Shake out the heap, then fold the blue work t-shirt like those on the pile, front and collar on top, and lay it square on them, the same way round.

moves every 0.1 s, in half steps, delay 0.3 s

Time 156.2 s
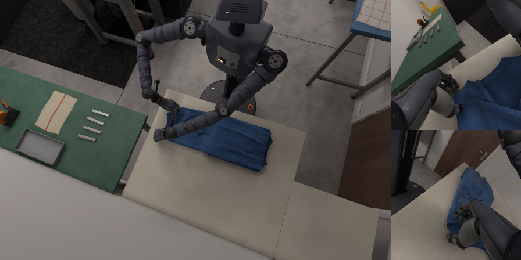C574 R431846382511599495595488470038t515521624i521573626m504573625r487573621l472576609e397774461 L417846334503600499598497479038t514479625i521427625m504427625r487426622l472425609e510776351

R504510499502500500500i500494500m500495500r500496500l500495500 L504508499t501494500i500504500m500505500r500506500l500505500
R504510499502500500500t500507500i500493500m500495500r500496500l500495500 Lt501493500i500504500m500505500r500506500l500506500
R504510499502500500500t500507500i500493500m500495500r500496500l500494500 L505508497t501493499i500504500m500505500r500506500l500506500
R504510499502500500500t500508499i500493499m500495500r500496500l500494500 Lt501492499i500505500m500505500r500506500l500506500
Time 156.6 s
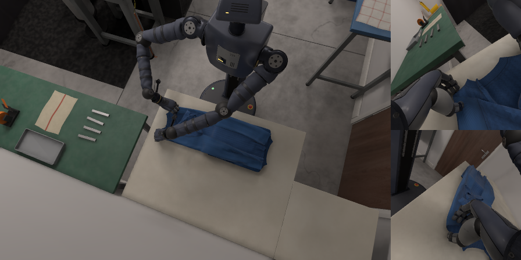C574 R431846382509600496595491469029t515522625i521566626m504567625r487568621l472569610e397774461 L417846334503600498598496479028t514476625i521433625m504434625r487434622l472432609e511776350

R502510499501500502500t500507499i500492499m500495500r500496500l500494500 L504510499t501493499i500505500m500506499r500506500l500506500
R502510500t500507499i500493499m500495500r500496500l500494500 L504508499i500505500m500506500r500506500l500506500
R502510500i500499500m500495500r500496500l500494500 L507508497t501499500i500505500m500505500r500506500l500506500
R502510500t500505500m500495500r500496500l500494500 L507508497i500505500m500505500r500506500l500506500
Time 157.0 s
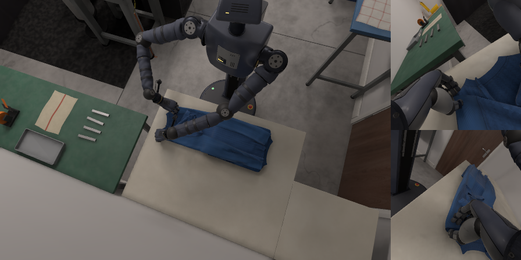C574 R433846382507600497595492469015t515530625i521559626m504560625r487562621l472562610e397774460 L418846334503600499598497479017t514471625i521438625m504440626r487442622l472439609e512776349

R502510499t500504500m500495500r500496500l500494500 L509508498i500506500m500506500r500506499l500506500
R505510497t500505500m500495500r500496500l500494500 L509508496i500506500m500506500l500505500
R504510499t500506500m500500499r500496500 Li500506499m500506499
Rt501507500m500502500r500496500 L505508497i500507498
